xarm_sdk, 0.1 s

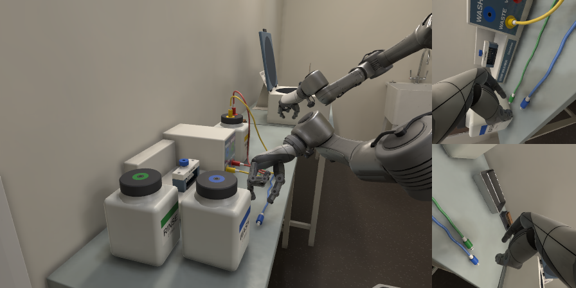R 564 -468 131, -6 -57 -82, 100 -9 -1, 17, tips 15 27 135, 16 74 135, 7 47 80, -11 43 71. L 597 209 73, 4 65 -76, -100 6 0, 16, tips 15 -28 134, 17 -74 135, 7 -47 80, -11 -43 71. Base. Camera 530 874 452, 26 -91 -33, -96 -28 0
right.set_servo_cartesian([564.3, -467.8, 130.8, -179.2, 35.2, 85.1])
right.set_gripper_position(137)
right.move_thumb(14.7, 27.5, 134.7)
right.move_index(16.5, 74.1, 135.3)
right.move_middle(6.9, 46.6, 80.4)
right.move_ring(-11.0, 43.3, 71.2)
left.set_servo_cartesian([596.9, 209.2, 72.9, -179.8, 40.4, -93.4])
left.set_gripper_position(134)
left.move_thumb(14.8, -28.1, 134.5)
left.move_index(16.6, -74.1, 135.0)
left.move_middle(6.7, -47.2, 79.8)
left.move_ring(-10.7, -43.4, 71.1)
base.move(0.0, 0.0, 0.0)

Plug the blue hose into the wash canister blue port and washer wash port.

right.set_servo_cartesian([549.1, -498.9, 87.1, -179.8, 38.5, 83.8])
right.set_gripper_position(135)
right.move_thumb(14.8, 27.1, 134.5)
right.move_index(16.3, 74.0, 135.5)
right.move_middle(6.8, 46.6, 80.5)
right.move_ring(-11.0, 43.5, 71.1)
left.set_servo_cartesian([597.1, 208.9, 72.4, -179.9, 40.6, -93.5])
left.move_thumb(14.9, -28.1, 134.5)
left.move_index(17.0, -73.7, 135.2)
left.move_middle(6.7, -47.3, 79.9)
left.move_ring(-10.7, -43.4, 71.2)
